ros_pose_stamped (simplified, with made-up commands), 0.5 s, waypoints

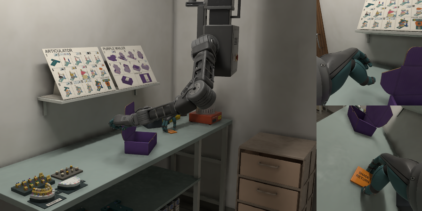R 375 -305 14, 0 1 -100, 61 79 1, 51, tips 15 8 124, 24 74 126, 6 74 125, -10 41 58. L 478 312 182, 47 -55 -69, -88 -33 -33, 35, tips 15 -22 125, 23 -72 125, 6 -72 125, -10 -40 67. Base. Camera -300 1972 671, 31 -93 -20, -95 -32 0
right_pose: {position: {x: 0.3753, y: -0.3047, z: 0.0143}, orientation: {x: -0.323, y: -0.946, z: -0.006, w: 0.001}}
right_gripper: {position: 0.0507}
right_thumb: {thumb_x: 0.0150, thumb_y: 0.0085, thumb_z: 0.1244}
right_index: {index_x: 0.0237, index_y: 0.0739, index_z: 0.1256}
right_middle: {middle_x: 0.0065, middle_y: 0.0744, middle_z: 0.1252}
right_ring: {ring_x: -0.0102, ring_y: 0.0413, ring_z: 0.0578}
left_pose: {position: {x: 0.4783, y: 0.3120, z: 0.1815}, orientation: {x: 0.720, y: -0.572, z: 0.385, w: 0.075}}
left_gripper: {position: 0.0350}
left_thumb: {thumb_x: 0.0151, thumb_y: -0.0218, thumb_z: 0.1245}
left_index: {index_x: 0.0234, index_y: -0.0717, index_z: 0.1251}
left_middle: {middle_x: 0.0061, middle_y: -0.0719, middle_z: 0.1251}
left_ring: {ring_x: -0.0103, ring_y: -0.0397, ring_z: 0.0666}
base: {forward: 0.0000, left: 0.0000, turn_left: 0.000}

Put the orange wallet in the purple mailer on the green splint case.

right_pose: {position: {x: 0.3733, y: -0.2914, z: 0.0631}, orientation: {x: -0.315, y: -0.949, z: -0.005, w: 0.001}}
right_gripper: {position: 0.0360}
right_thumb: {thumb_x: 0.0150, thumb_y: 0.0232, thumb_z: 0.1234}
right_index: {index_x: 0.0231, index_y: 0.0674, index_z: 0.1247}
right_middle: {middle_x: 0.0063, middle_y: 0.0697, middle_z: 0.1243}
right_ring: {ring_x: -0.0102, ring_y: 0.0422, ring_z: 0.0561}
left_pose: {position: {x: 0.4778, y: 0.3126, z: 0.1815}, orientation: {x: 0.720, y: -0.573, z: 0.385, w: 0.075}}
left_gripper: {position: 0.0348}
left_thumb: {thumb_x: 0.0148, thumb_y: -0.0214, thumb_z: 0.1242}
left_index: {index_x: 0.0234, index_y: -0.0723, index_z: 0.1254}
left_middle: {middle_x: 0.0061, middle_y: -0.0716, middle_z: 0.1255}
left_ring: {ring_x: -0.0103, ring_y: -0.0397, ring_z: 0.0665}
